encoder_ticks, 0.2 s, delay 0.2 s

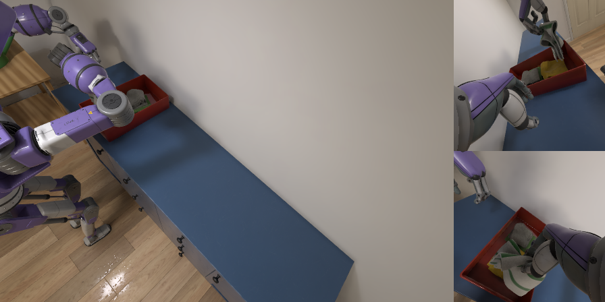R joints 124 18 -84 115 72 -97 95, 435 40 222, -16 0 -99, 99 -1 -16, 5, tips 15 27 125, 22 47 125, 7 47 125, -10 43 56. L joints 104 64 -70 86 113 -74 -54, 523 281 174, 0 0 -100, -31 95 0, 40, tips 15 -19 124, 24 -75 125, 6 -75 125, -10 -40 66. Torso joints 421. Base. Camera 175 -805 1000, 49 26 -83, 66 -73 16
3458,2256,1091,3355,2862,939,3127,5,15,27,125,22,47,125,7,47,125,-10,43,56,3227,2774,1248,3027,3333,1205,1437,40,15,-19,124,24,-75,125,6,-75,125,-10,-40,66,421,0,0,2048

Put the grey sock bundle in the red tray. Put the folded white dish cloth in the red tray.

3444,2259,1081,3366,2846,944,3137,0,17,55,116,20,35,119,5,37,119,-10,42,57,3227,2774,1248,3027,3333,1205,1437,40,15,-19,124,23,-75,125,6,-74,125,-10,-40,66,421,0,0,2048
